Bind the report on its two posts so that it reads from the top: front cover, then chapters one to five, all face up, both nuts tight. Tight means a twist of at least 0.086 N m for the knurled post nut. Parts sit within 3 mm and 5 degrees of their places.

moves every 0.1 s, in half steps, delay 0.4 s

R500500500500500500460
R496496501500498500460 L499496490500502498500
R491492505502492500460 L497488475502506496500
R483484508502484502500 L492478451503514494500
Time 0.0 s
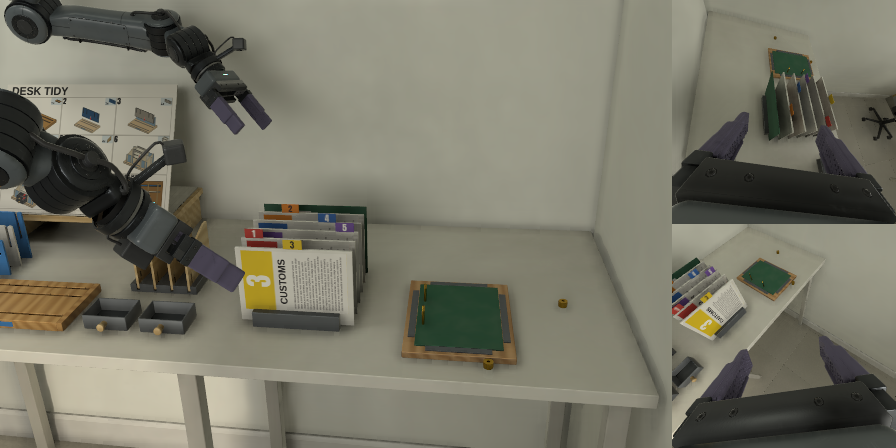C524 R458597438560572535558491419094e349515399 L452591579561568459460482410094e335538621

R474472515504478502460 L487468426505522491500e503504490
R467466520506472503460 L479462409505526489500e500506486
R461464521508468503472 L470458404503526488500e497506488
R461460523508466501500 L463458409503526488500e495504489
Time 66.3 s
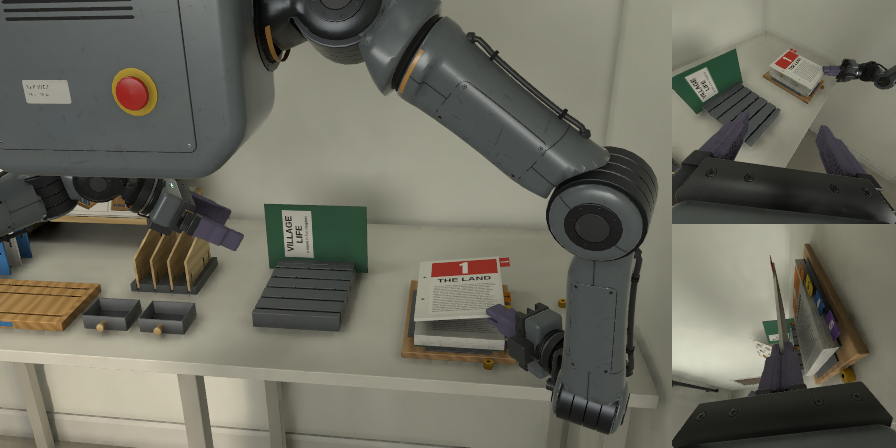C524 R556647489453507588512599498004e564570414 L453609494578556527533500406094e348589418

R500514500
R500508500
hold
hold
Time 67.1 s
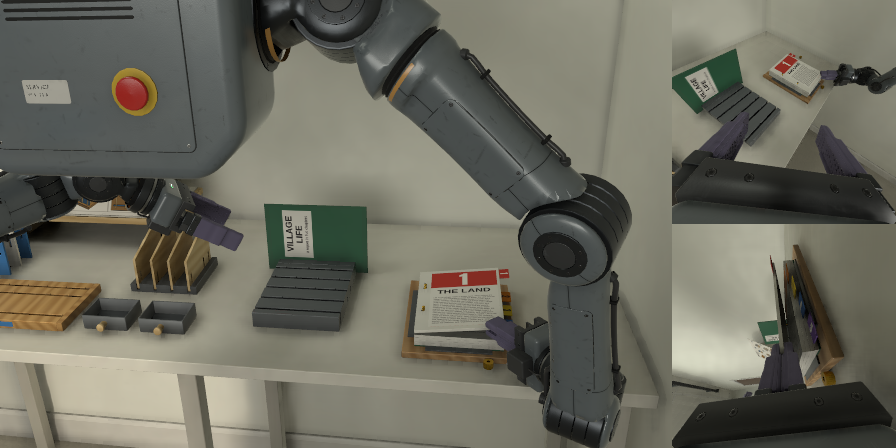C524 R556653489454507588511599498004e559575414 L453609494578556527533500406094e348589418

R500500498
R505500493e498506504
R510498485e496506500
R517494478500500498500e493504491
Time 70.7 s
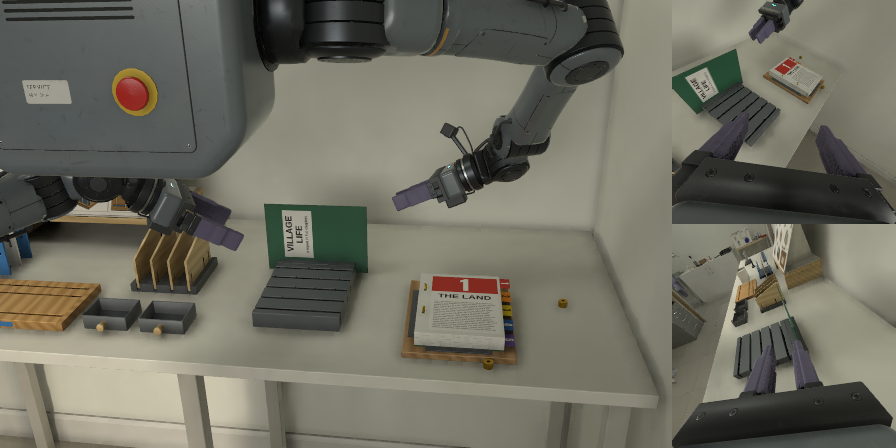C524 R519623555413546517524510597026e572536481 L453609494578556527533500406094e348589418

R459528505
R471522505
R481512504
R492504503
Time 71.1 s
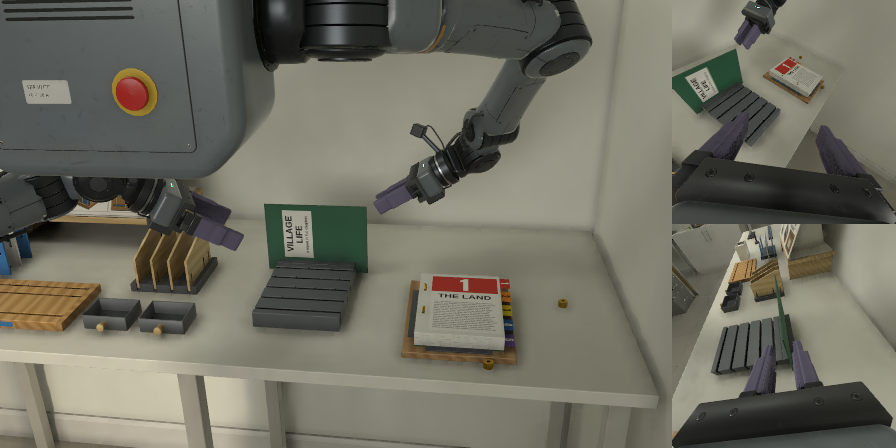C524 R510629561416553512515500599026e566538490 L453609494578556527533500406094e348589418

hold
hold
R500500500
R500500500500500500474
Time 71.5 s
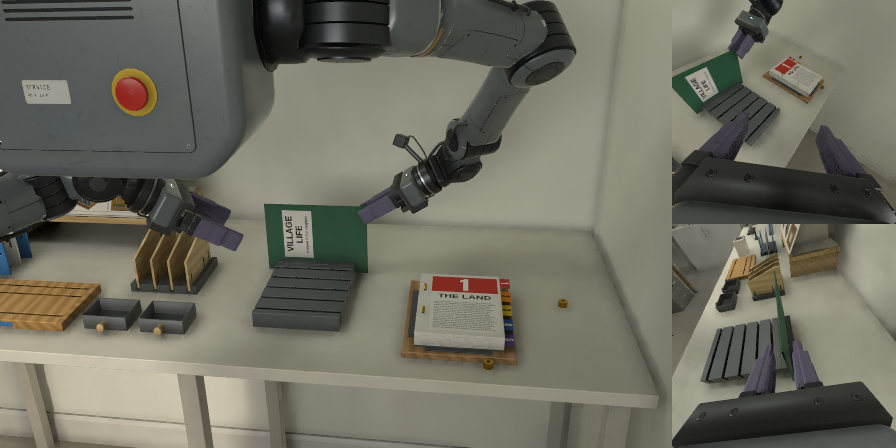C524 R504633561416553512515501599026e564540491 L453609494578556527533500406094e348589419

hold
hold
hold
hold
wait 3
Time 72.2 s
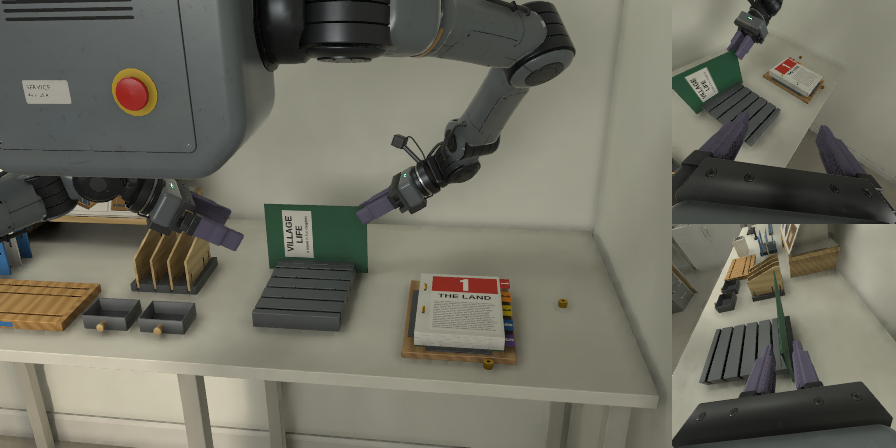C524 R504633562416553512515500599015e564540491 L453609494578556527533500406094e348589419

R500498500
R500490500
R500478500
R502460498
R505448493498504504500
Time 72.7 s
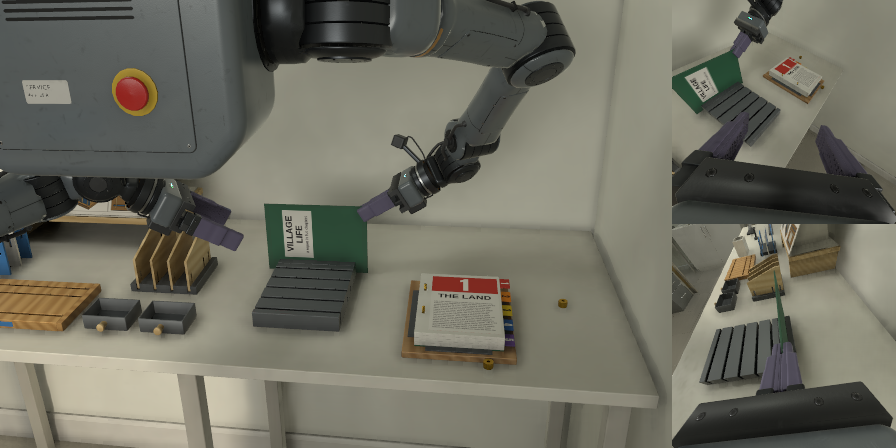C524 R504633562416554512515501599002e564540491 L453609494578556527533500406094e348589419

R512456481493510509500
R518474470490514515500
R523494461487518521500
R527506457485522524500
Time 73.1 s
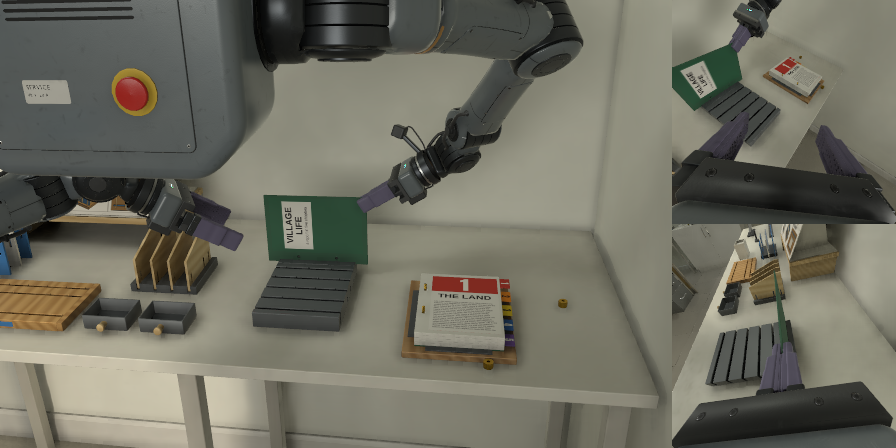C524 R504625561416553513516501599002e567535488 L453609494578556527533500406094e348589419

R530510453483522524500
R530510453483522524500
R530510453483522524500
R530512453483522524500
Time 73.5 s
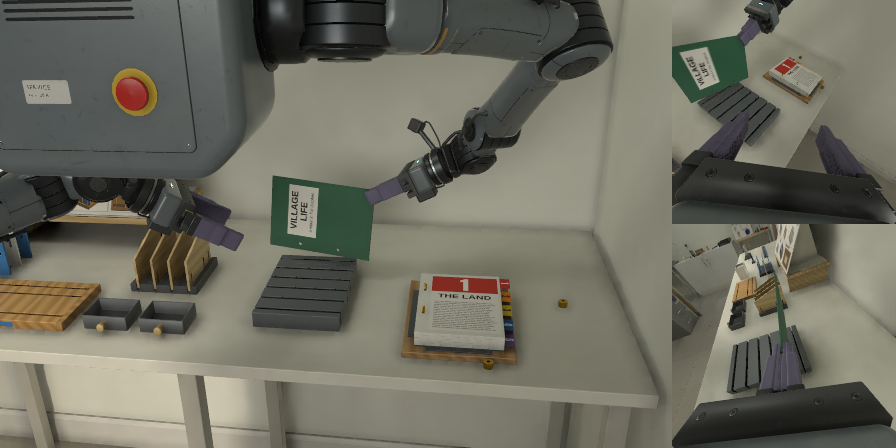C524 R509622553412543520529514595002e574538477 L453609494578556527533500406094e348589419

R532512454483524524500
R530512453485524524500
R530512453485524524500
R532510456483522524500
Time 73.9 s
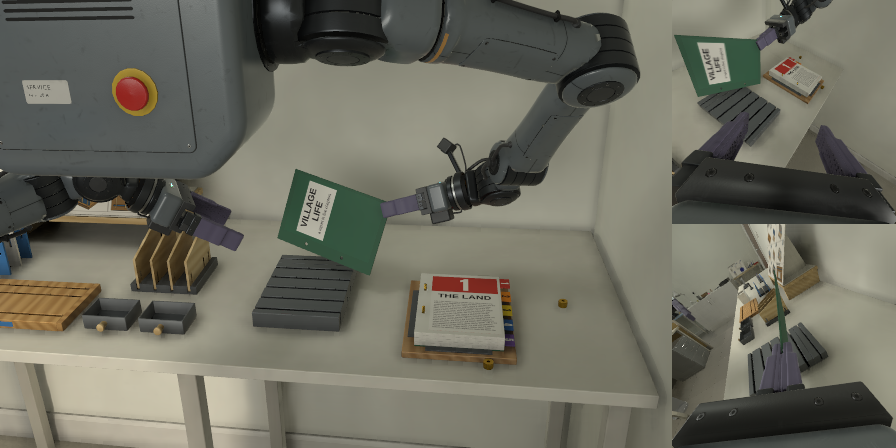C524 R516625543410530531540533586002e578543464 L453609494578556527533500406094e348589419

R532510456483522524500
R532512456485522524500
R532514456485524524500
R534514456483524522500
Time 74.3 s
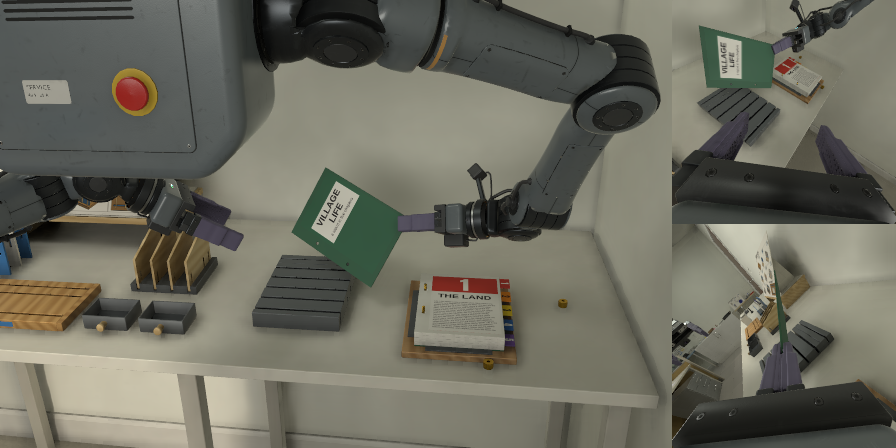C524 R523627533412519544547551572002e579547452 L453609494578556527533500406094e348589419

R534512454483522522500
R534512454485522524500
R532514456485524524500e489522472
R532514456483524524500e489522472
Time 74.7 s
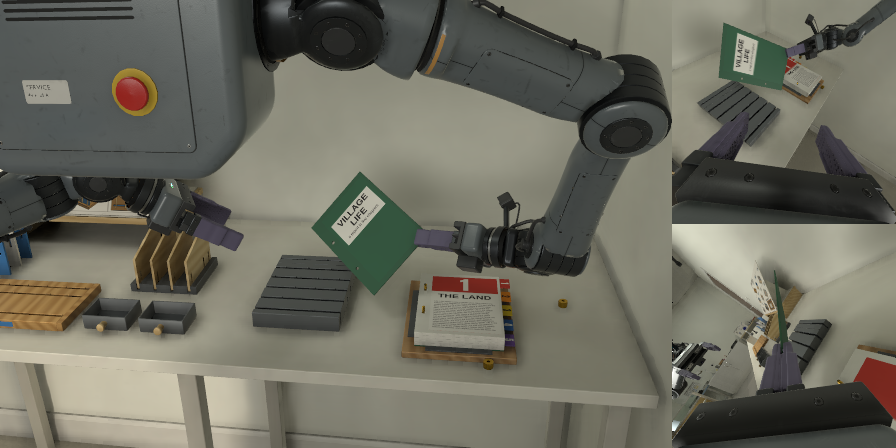C524 R531630523419511557548568556002e579552442 L452609494578556527533500406094e348589419

R534512456483522524500
R534514454485522524500
R534514456485524524500
R532516454483524524500
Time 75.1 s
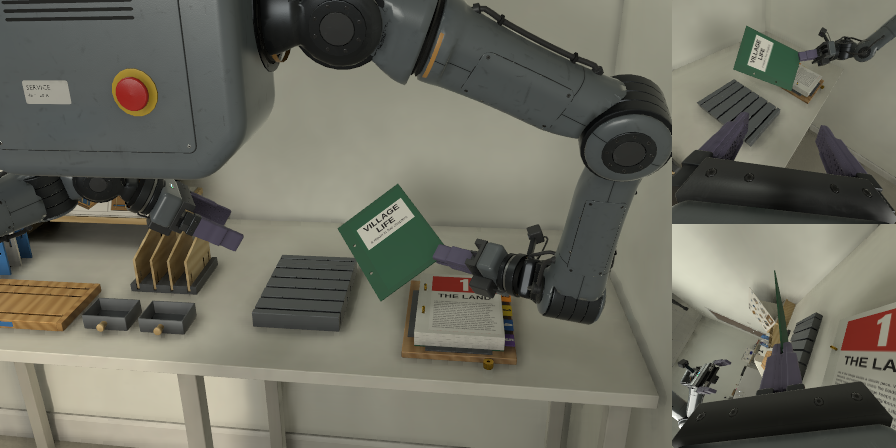C524 R538633513429505570543582538002e577556435 L452609494578556527533500406094e348589419

R534516454483522524500
R536514454485522524500e483514458
R534516456485522522500e482512451
R531518458485522520500e480510451
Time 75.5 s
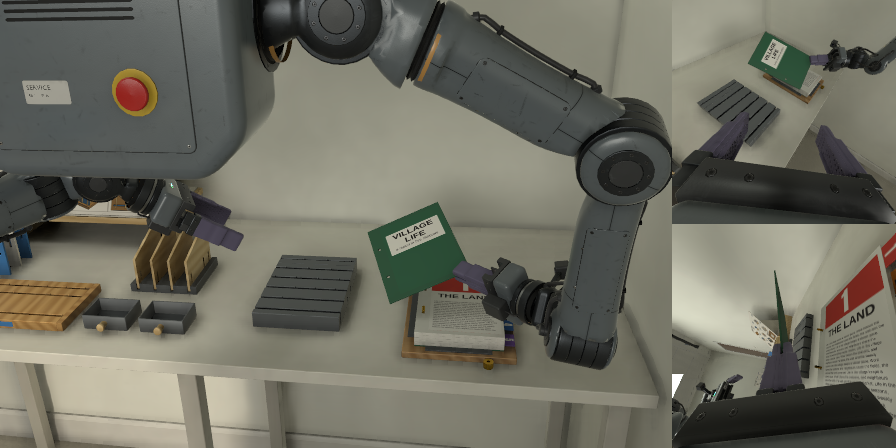C524 R546636502441504581532593519002e574560427 L452609494578556527533500406094e348589419

R526522467488518517500e479514459
R517528476493512511500e476522469
R509526489497506508500e474526481
R502522496e479522491
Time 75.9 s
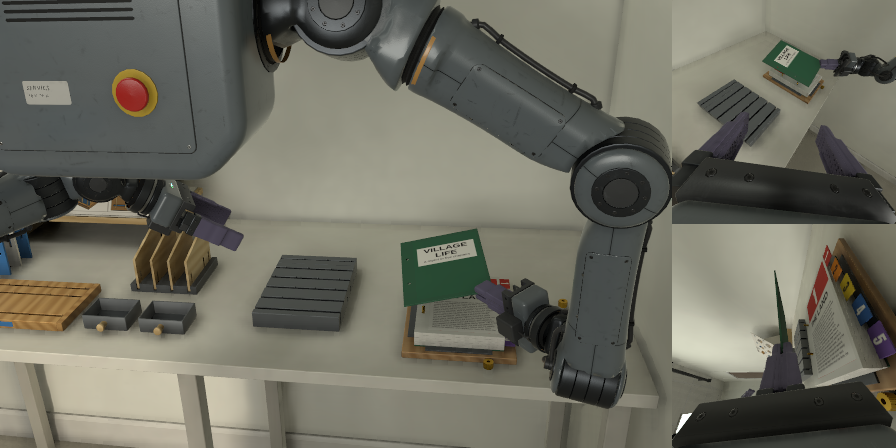C524 R554640492455505589517598503002e570562417 L453609494578556527533500406094e348589419

R500514500500500500500e488512497
hold
hold
R500500502
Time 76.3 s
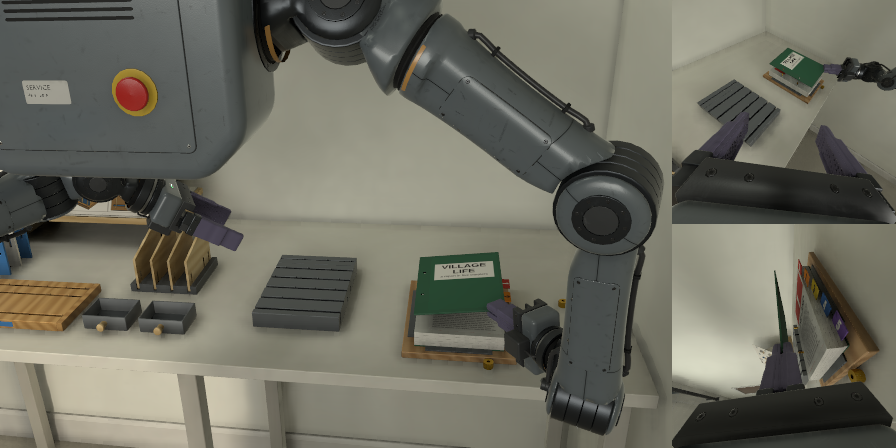C524 R556645489460506591511599498002e565567413 L452609494578556527533500406094e348589419

hold
hold
R500502500
R500506500
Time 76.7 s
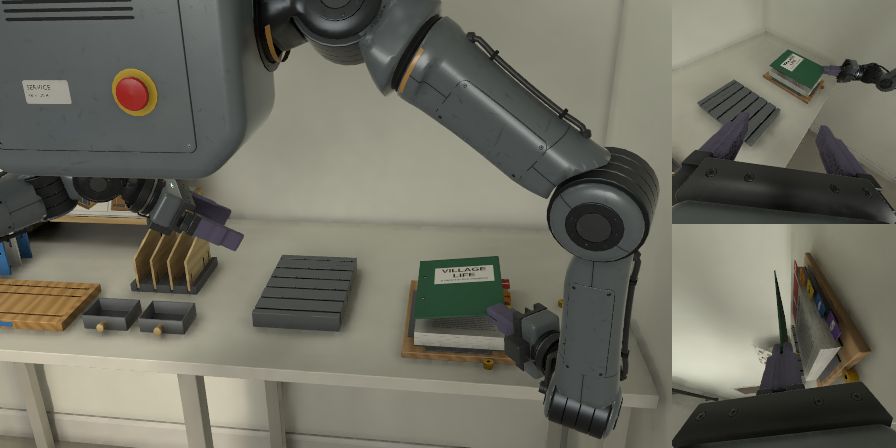C524 R557646489460507591512599498002e565568413 L453609494578556527533500406094e348589419

R500510500
R502514500500502500500
R502516500
R500516500
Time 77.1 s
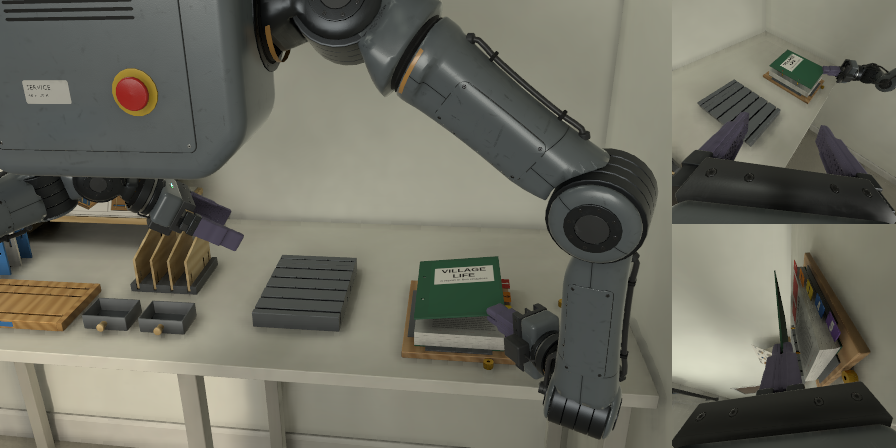C524 R556647489460506591512599498002e564569413 L453609494578556527533500406094e348589419

R500514500
R500510500
hold
hold
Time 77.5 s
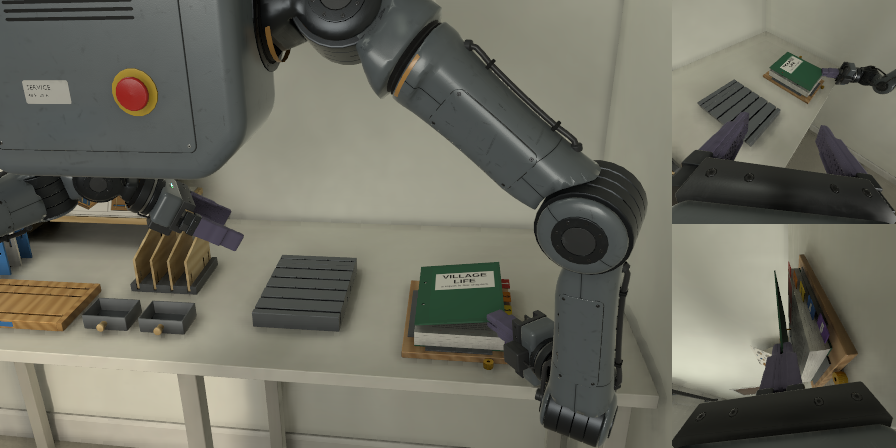C524 R557650489460507592512599498002e562572413 L453609494578556527533500406094e348589419

hold
R500500500500500500515
R500500500500500500512
hold
hold
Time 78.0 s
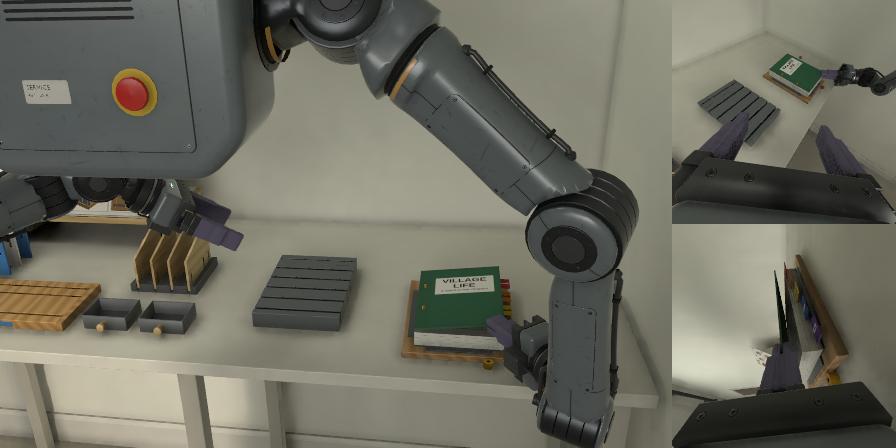C524 R557652489461507592512599498002e560573413 L453609494578556527533500406094e348589419

hold
hold
R502500498
R505500491
R510496481
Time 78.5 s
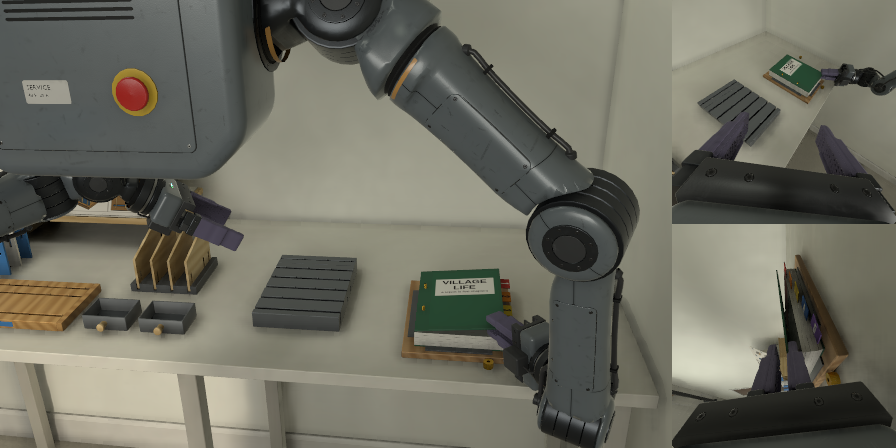C524 R557651489461507592512599498014e560573413 L453609494578556527533500406094e348589419

R518492472500498498500
R520482470497496494515
R513466477491494489500
R508460487486490484500
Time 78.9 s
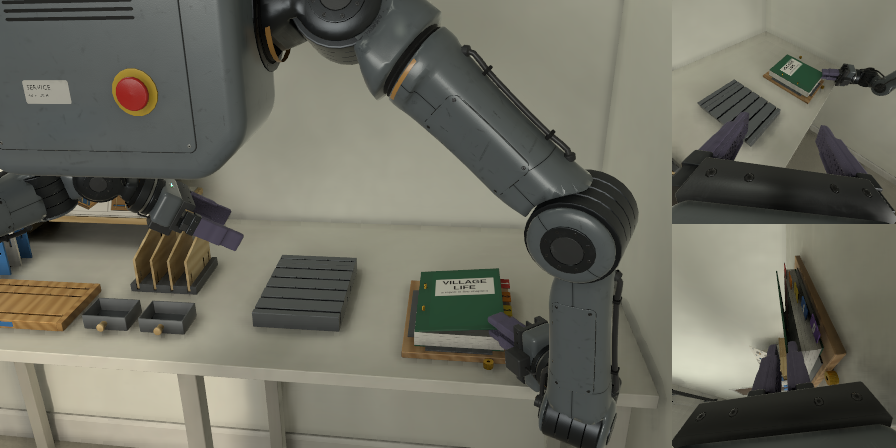C524 R558651487460507592512599498014e560574412 L452609494578556527533500406094e348589419

R499468494480486479500
R490482499479484475500
R488498499479484475500
R488508497477484475500
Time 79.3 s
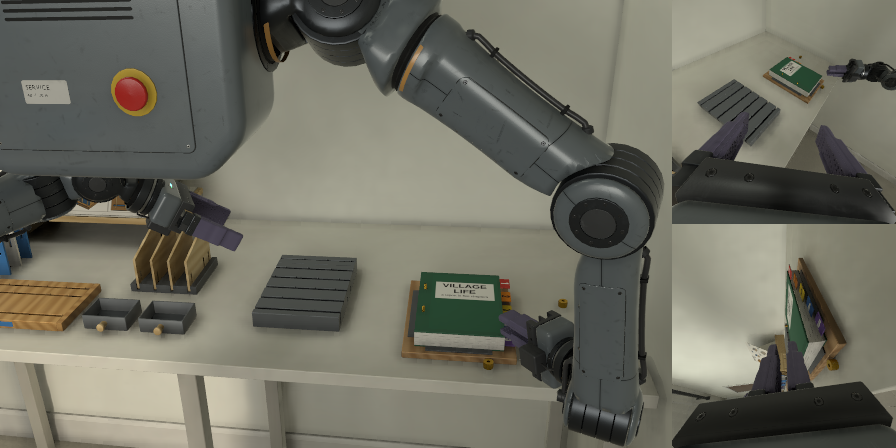C524 R561645482457516589520598492014e570560412 L453609494578556527533500406094e348589419

R488510497477484475500
R490510499477484475500
R490510499477484475500
R490508497477484475500
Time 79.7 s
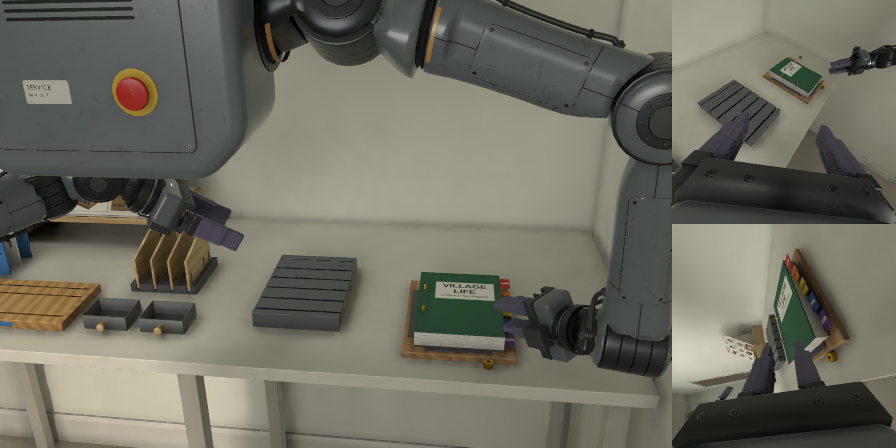C524 R559644482452539579540590480029e580540421 L453609494578556527533500406094e348589418

R490508497477482475500
R492508497477482475500
R492508497477484475500
R492508497477484473500
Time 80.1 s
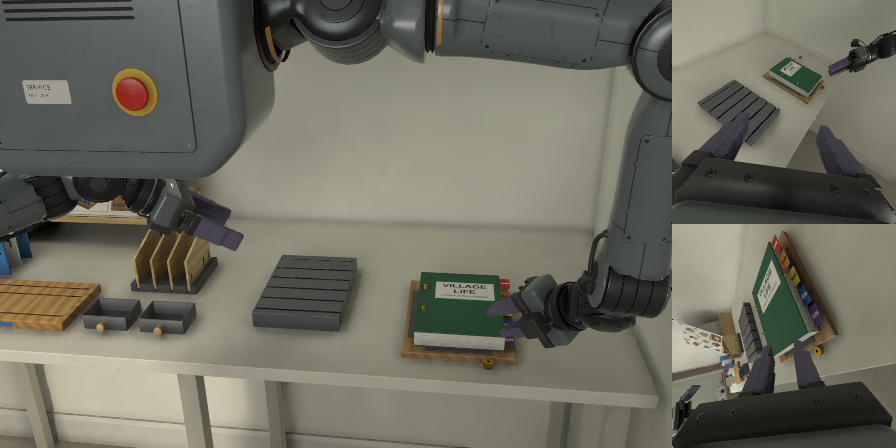C524 R556646481454560565559576472029e584527427 L453609494578556527533500406094e348589418

R492506497477484473500
R495506495477484475500
R495506495477484475500
R494506497477484475500
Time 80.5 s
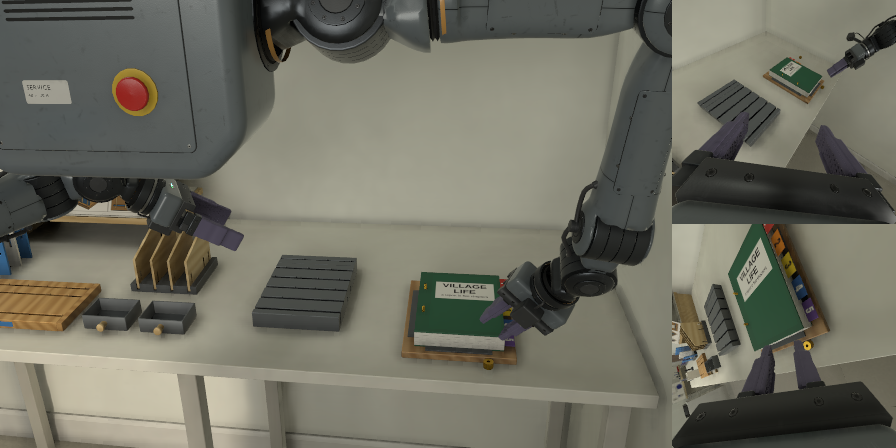C524 R555648481460579547576557469029e584518431 L453609494578556527533500406094e348589418

R494506497477484475500
R495508495477484475500
R497508496477484475500
R497516496479486475500
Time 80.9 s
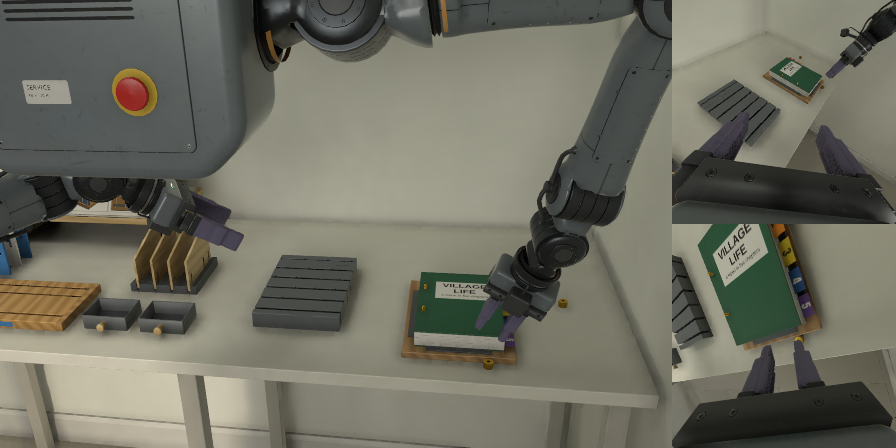C524 R553649480473592529589535471029e585515433 L453609494578556527533500406094e348589418

R500530496479486477500
R502534496482488482500
R500530498488492486500
R500520498493496491500
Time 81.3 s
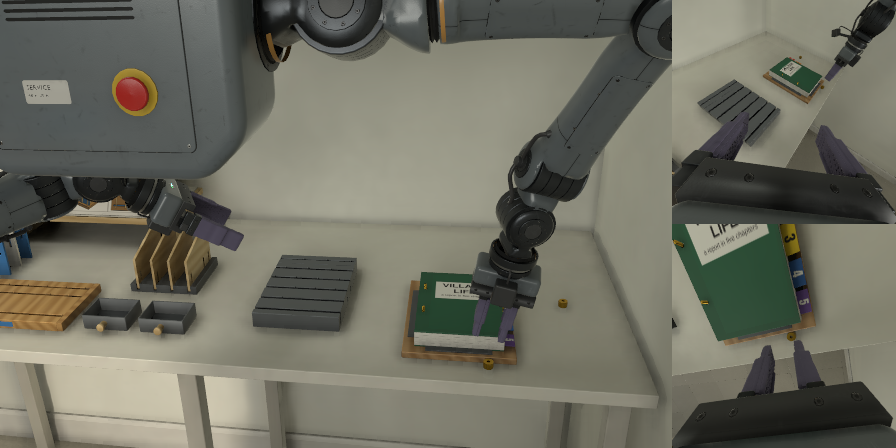C524 R553651479489599511597513479029e584523431 L453609494578556527533500406094e348589418

hold
R500502498
hold
hold
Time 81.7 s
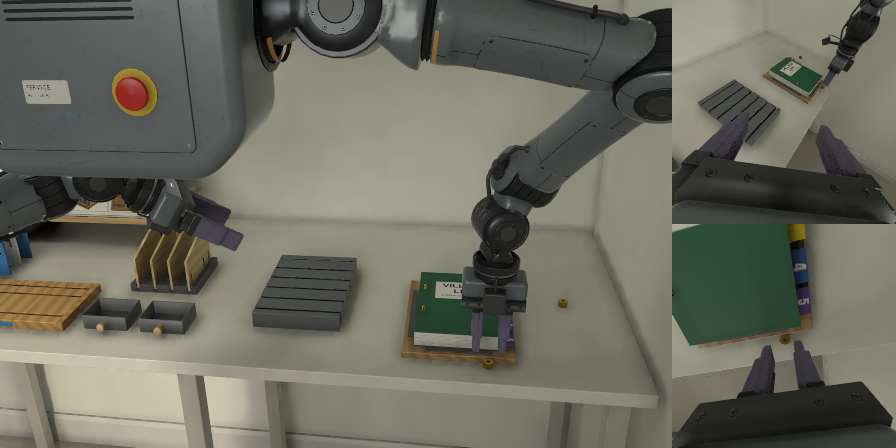C524 R553657478499600501599501485029e582538429 L452609494578556527533500406094e348589419

hold
R500510500
R502520498
R500528498
R500532498
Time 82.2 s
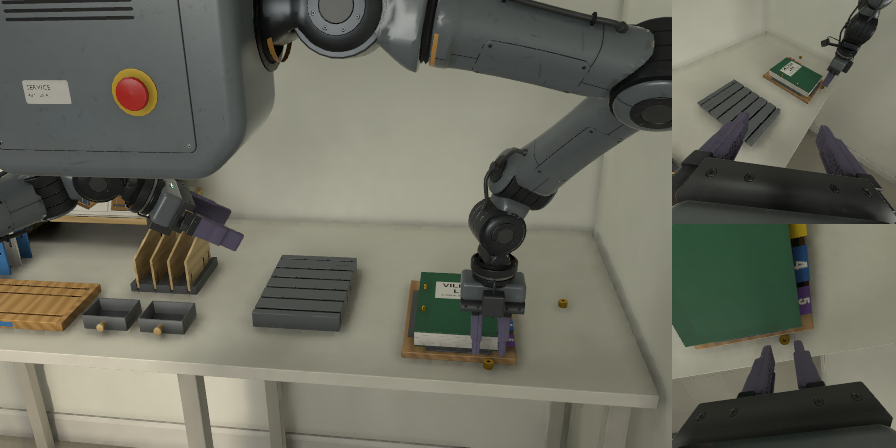C524 R553658478500600500599500485029e582539429 L453609494578556527533500406094e348589419

R500526500
R502518500
hold
R500502500
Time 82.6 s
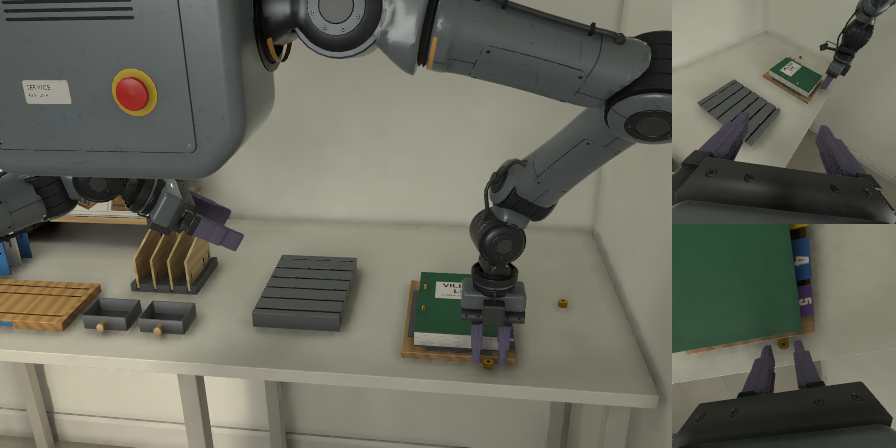C524 R553664478500600500599500484029e581544428 L453609494578556527533500406094e348589419

hold
hold
R500500500500500500481
hold
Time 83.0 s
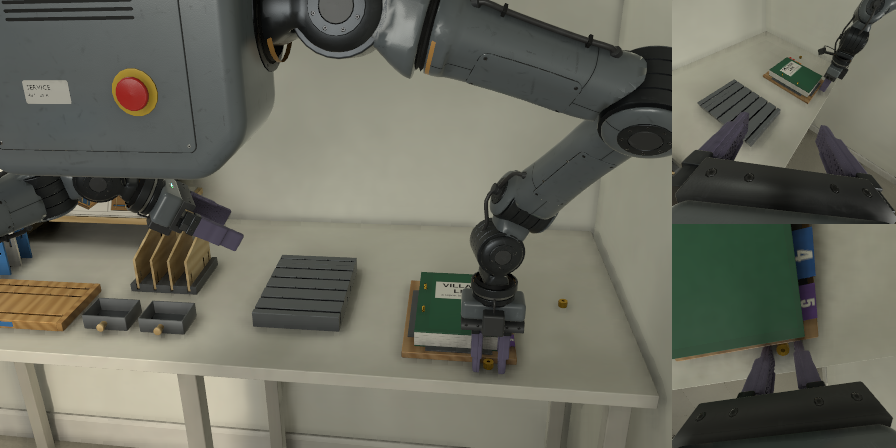C524 R553666478500600500599500485029e580546428 L453609494578556527533500406094e348589419

hold
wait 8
R500500500500500500495
R500494500500498500504
R500486500
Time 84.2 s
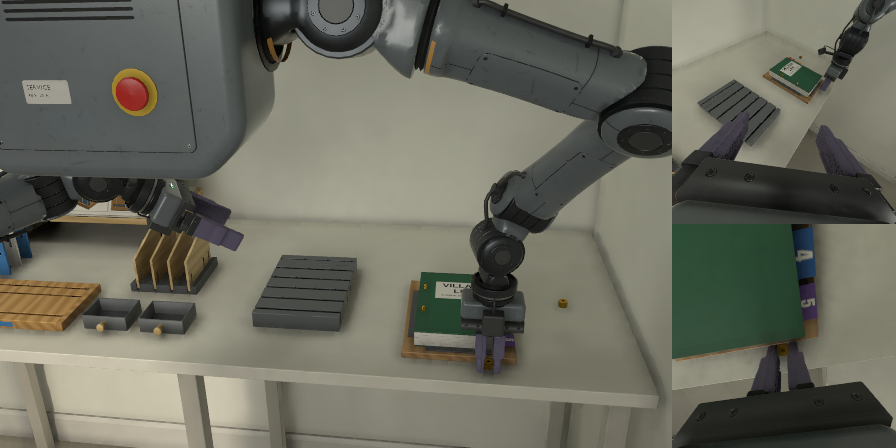C524 R553666478500600500599500485015e580546428 L453609494578556527533500406094e348589419

R500474502500494500500
R500460502500484500500
R495454505500476500500
R493458511498468500500
R488468517498464500500
R483474520500464500500
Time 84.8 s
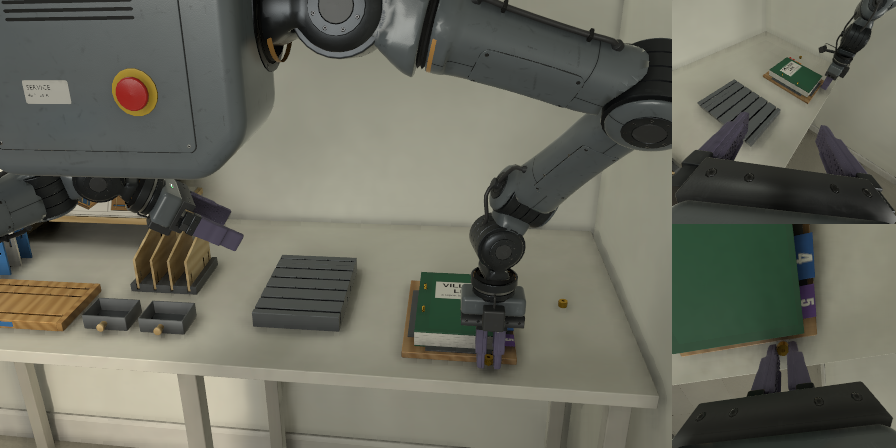C524 R553662478500600500599500489015e582541429 L453609494578556527533500406094e348589419

R483478522500464500500
R481480522500462500500
R481484524500462500500
R481488526500464500500
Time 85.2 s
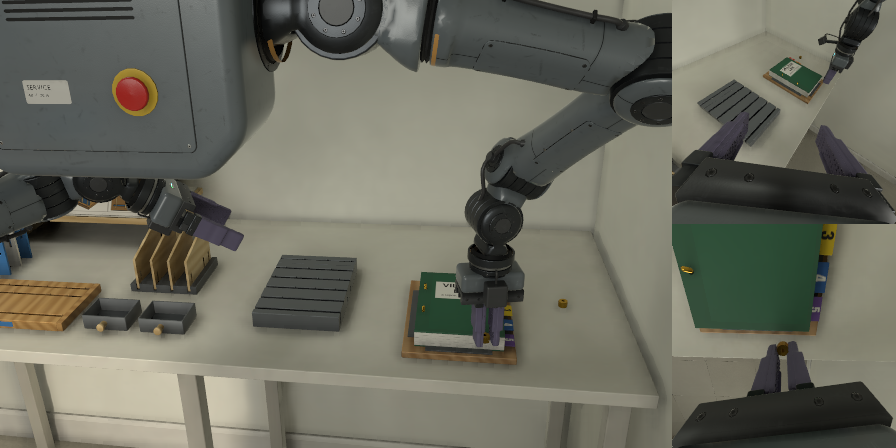C524 R551653481500600500599500513015e582538430 L453609494578556527533500406094e348589419

R478494528500464500500
R478498530500462500500
R478500530500462500500
R480500530500464500500
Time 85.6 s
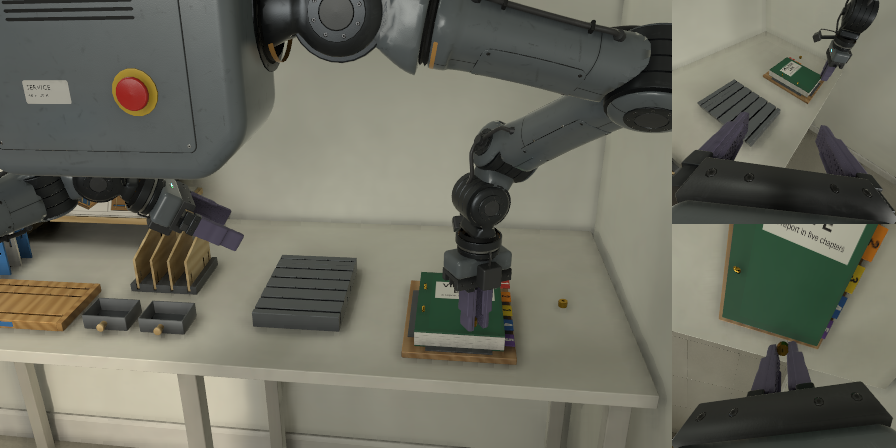C524 R547649486500600500591500541015e582542432 L453609494578556527533500406094e348589419

R480500530498464500500
R478500530498462500500
R478498532500462500500
R478498530500464500500e494512534
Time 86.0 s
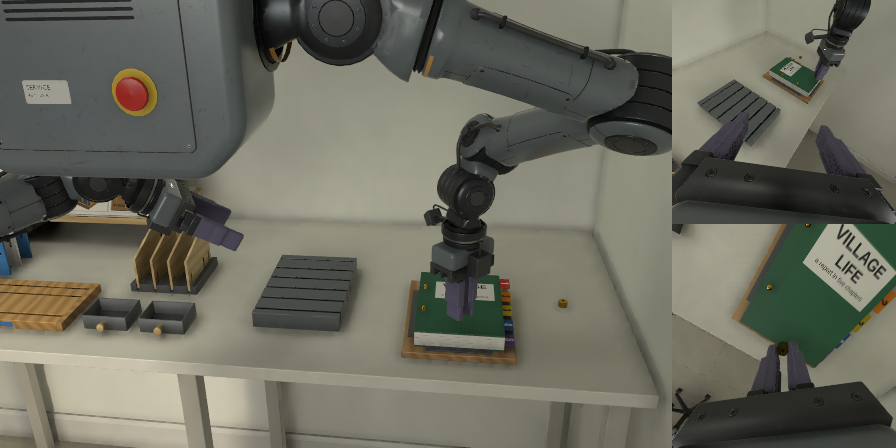C524 R542648492500600500576500565015e579551436 L453609494578556527533500406094e348589418

R478500530500464500500e497504540
R480500530500462500500e495504540
R481502526500462500500e496502536
R483504524500464500500e496502532
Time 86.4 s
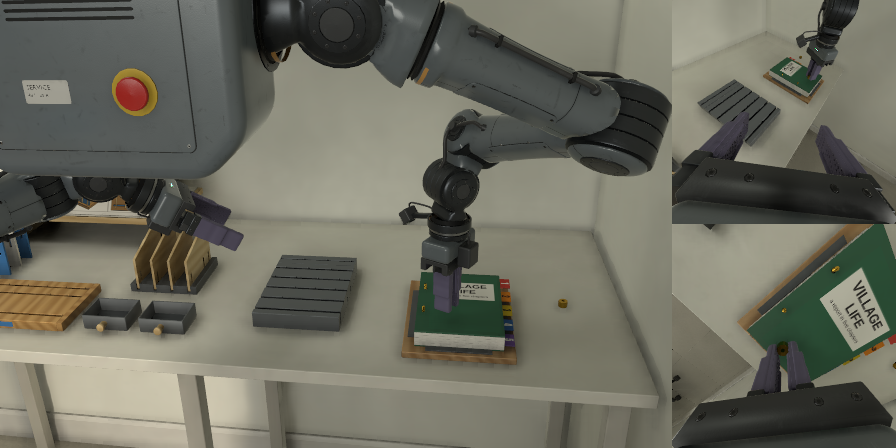C524 R537648499500600500554500584015e576557443 L453609494578556527533500406094e348589418

R488508517500468500500e499498526
R493512509500474500500e500496516
R498512504500484500500
R500508500500494500500
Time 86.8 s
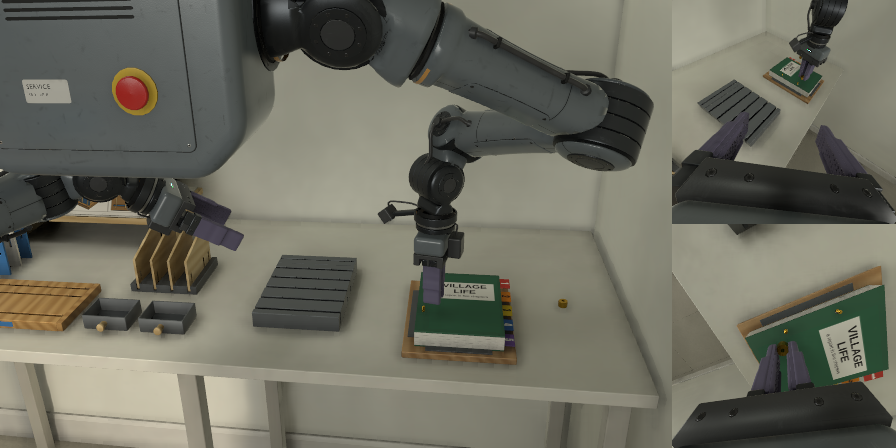C524 R533649505500600500527500596015e575557451 L453609494578556527533500406094e348588418

R500504498500498500500
hold
hold
hold
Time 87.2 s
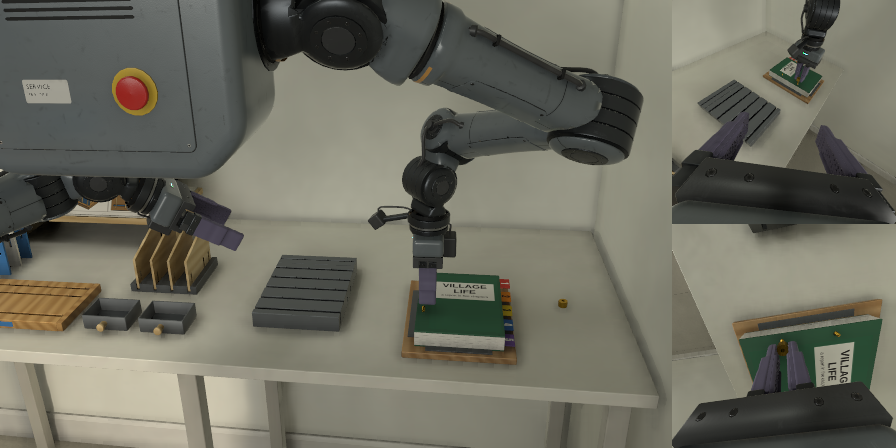C524 R531651507500600500511500599015e575557453 L453609494578556527533500406094e348588418

hold
R500502500
R500504500
R500506500
R502508500
R502512500
R500512500
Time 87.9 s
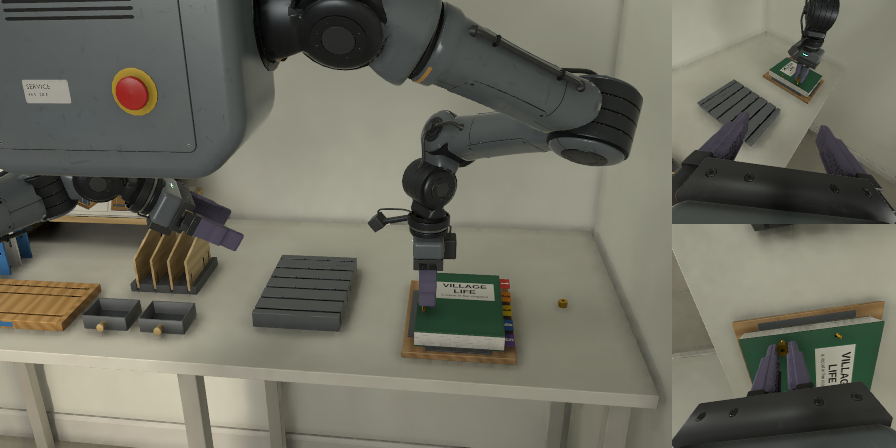C524 R531651507500600500511500599015e575558453 L453609494578556527533500406094e348588418

R500510500
R500506500
R500504500
hold
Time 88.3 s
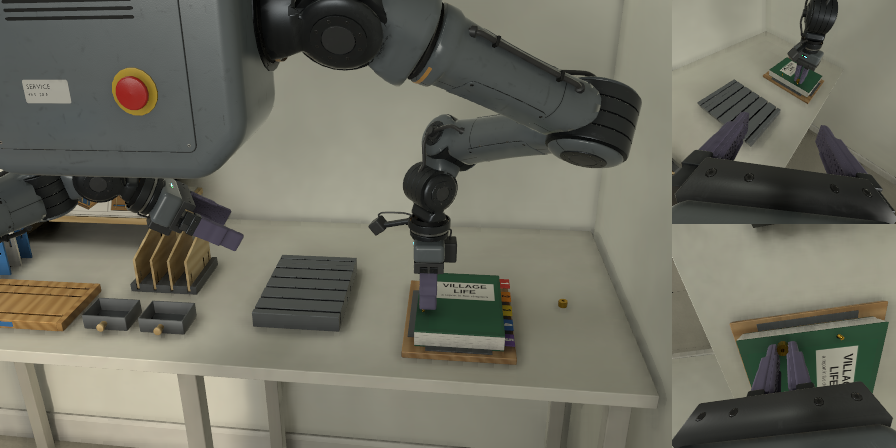C524 R532654507500600500511500599015e574558453 L453609494578556527533500406094e348588418

hold
R498502498500528500500
R498502498500556500500
R499502496500566500500
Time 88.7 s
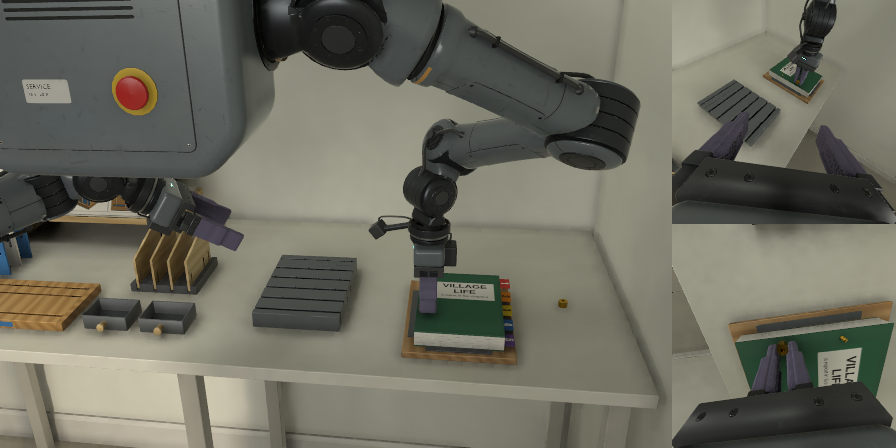C524 R532655507500600500511500599014e574559453 L453609494578556527533500406094e348588418

R498502498500566500500
R496502498500568500500
R496502498502568500500
R496502498500566500500
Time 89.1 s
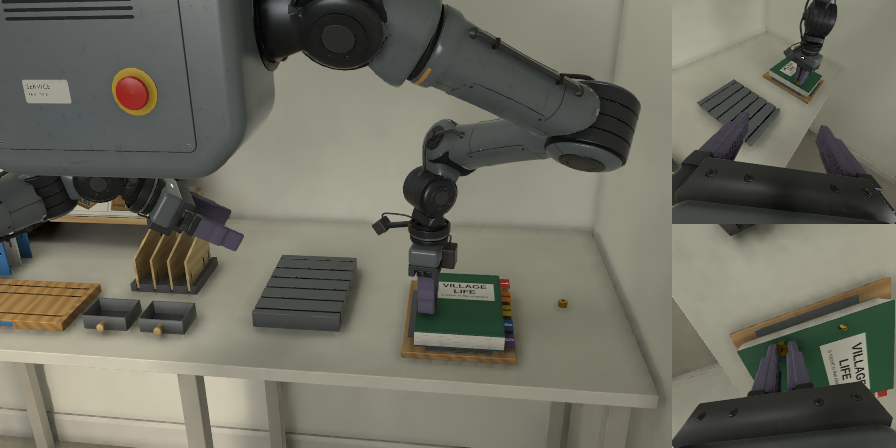C524 R532655506500600500542500591014e574559452 L453609494578556527533500406094e348588418

R496502500500568500500
R496502500500568500500
R496502500500566500500
R496502500500566500500
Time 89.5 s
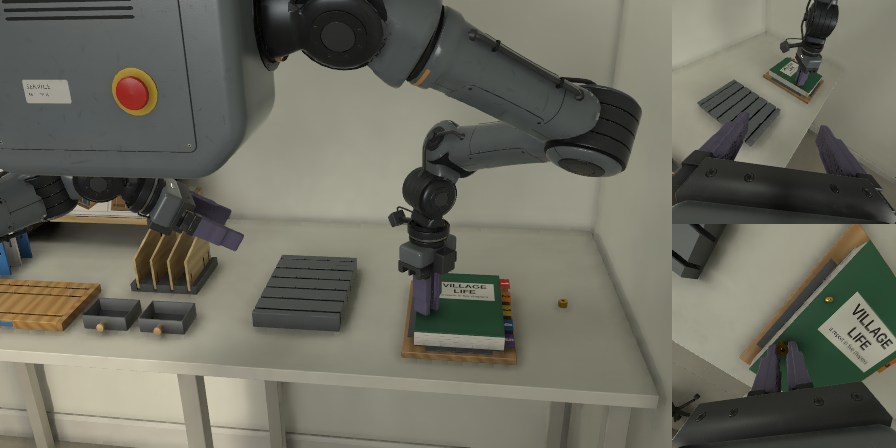C524 R531655505500600500581500559014e574560451 L453609494578556527533500406094e348588418

R496502501500568500500
R496502501500568500500
R496502501500568500500
R498502502500566500500
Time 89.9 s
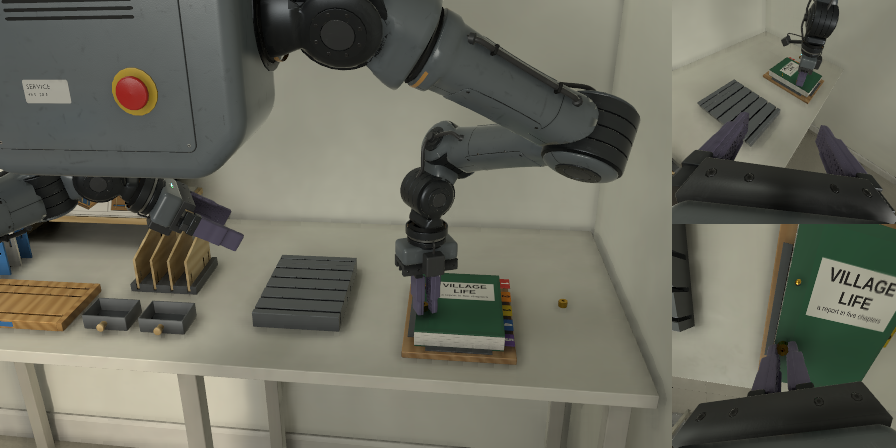C524 R530655505500600500599500512014e573562450 L453609494578556527533500406094e348588418

R498502504500566500500
R498502504500568500500e500502504
R498502504500568500500
R498502504500566500500e500500504
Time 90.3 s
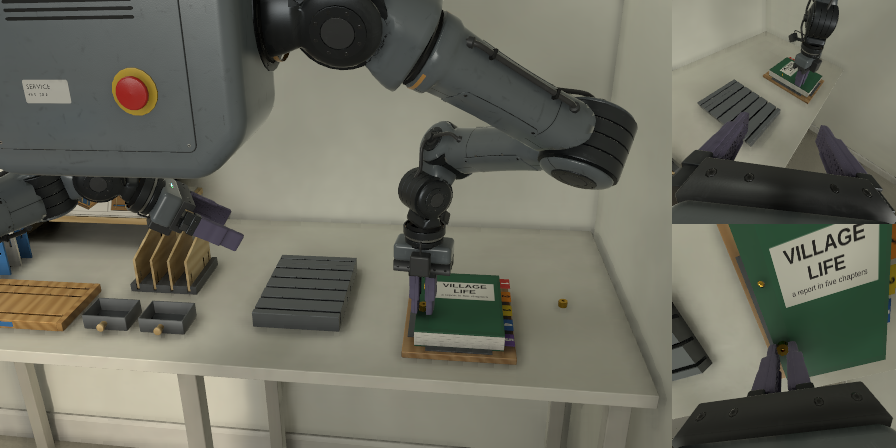C524 R529655505500600500593500462014e572564449 L453609494578556527533500406094e348588418

R500502504500566500500
R500502504500568500500e499498506
R500502504500568500500e503494508
R501502504500566500500
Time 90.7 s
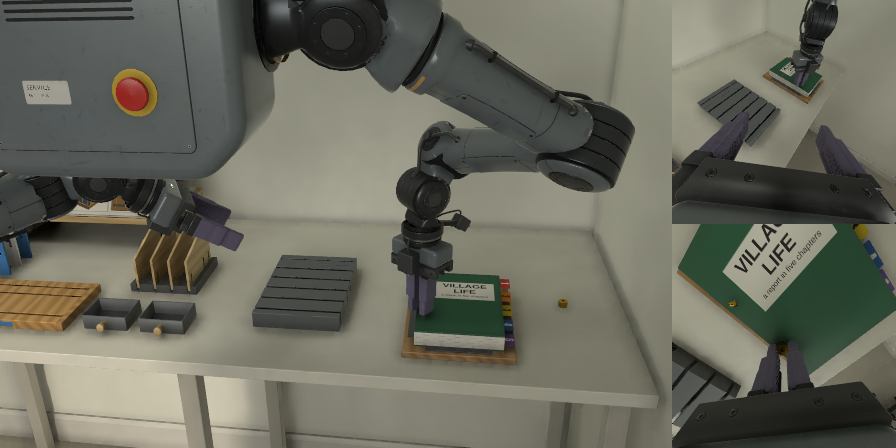C524 R528655506500600500563500422014e572564450 L453609494578556527533500406094e348589419

R501502504500566500500
R501502504500568500500e499498506
R501502504500566500500
R503502504500566500500e499498506
